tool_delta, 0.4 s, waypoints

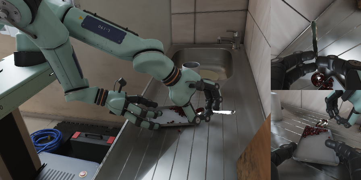R 20 442 654, 91 41 -1, 3 -10 -99, 86, tips 0 -60 176, 15 32 176, -15 65 178. L 200 410 582, 67 74 5, -55 54 -63, 0, tips 0 11 159, 15 -11 161, -15 -8 160. Camera 469, -5 47 88, 99 11 0

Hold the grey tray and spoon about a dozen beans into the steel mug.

R500500499500500500484t500524499i500500500m500464497 L499500501500500500500t500497497i500501500m500504498
